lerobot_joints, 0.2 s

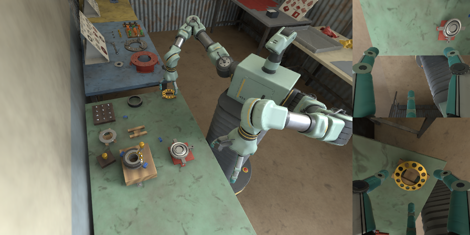R joints 57 118 -74 135 -113 83 40, 184 -498 69, 0 0 -100, -71 70 0, 107, tips 0 -61 146, 53 30 147, -53 31 147. L joints 122 18 -101 68 -106 126 -85, 542 107 331, 0 0 -100, 0 -100 0, 142, tips 0 82 147, 71 -41 147, -71 -41 147. Torso joints 342. Base. Camera 961 142 928, -53 -38 -75, -65 76 7
{"right_j1.pos": 57.4, "right_j2.pos": 117.7, "right_j3.pos": -74.0, "right_j4.pos": 134.8, "right_j5.pos": -113.0, "right_j6.pos": 83.0, "right_j7.pos": 40.0, "right_grip.pos": 75, "right_thumb_x.pos": 0.0, "right_thumb_y.pos": -61.3, "right_thumb_z.pos": 146.4, "right_index_x.pos": 52.8, "right_index_y.pos": 30.2, "right_index_z.pos": 147.0, "right_middle_x.pos": -53.3, "right_middle_y.pos": 31.0, "right_middle_z.pos": 146.8, "left_j1.pos": 122.1, "left_j2.pos": 17.7, "left_j3.pos": -100.6, "left_j4.pos": 67.7, "left_j5.pos": -106.2, "left_j6.pos": 126.3, "left_j7.pos": -84.6, "left_grip.pos": 100, "left_thumb_x.pos": 0.0, "left_thumb_y.pos": 82.0, "left_thumb_z.pos": 146.6, "left_index_x.pos": 71.1, "left_index_y.pos": -41.0, "left_index_z.pos": 146.5, "left_middle_x.pos": -71.1, "left_middle_y.pos": -41.0, "left_middle_z.pos": 146.5, "t1.pos": 341.8, "forward.pos": 0.0, "left.pos": 0.0, "turn_left.pos": 0.0}

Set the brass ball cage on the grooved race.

{"right_j1.pos": 57.4, "right_j2.pos": 117.7, "right_j3.pos": -74.0, "right_j4.pos": 134.6, "right_j5.pos": -112.8, "right_j6.pos": 83.0, "right_j7.pos": 39.6, "right_grip.pos": 76, "right_thumb_x.pos": 0.0, "right_thumb_y.pos": -61.4, "right_thumb_z.pos": 146.4, "right_index_x.pos": 53.1, "right_index_y.pos": 30.3, "right_index_z.pos": 146.9, "right_middle_x.pos": -53.0, "right_middle_y.pos": 31.1, "right_middle_z.pos": 146.8, "left_j1.pos": 122.2, "left_j2.pos": 17.7, "left_j3.pos": -100.6, "left_j4.pos": 67.7, "left_j5.pos": -106.2, "left_j6.pos": 126.4, "left_j7.pos": -84.6, "left_grip.pos": 100, "left_thumb_x.pos": 0.0, "left_thumb_y.pos": 82.0, "left_thumb_z.pos": 146.6, "left_index_x.pos": 71.1, "left_index_y.pos": -41.0, "left_index_z.pos": 146.5, "left_middle_x.pos": -71.1, "left_middle_y.pos": -41.1, "left_middle_z.pos": 146.5, "t1.pos": 341.8, "forward.pos": 0.1, "left.pos": -0.1, "turn_left.pos": 0.0}
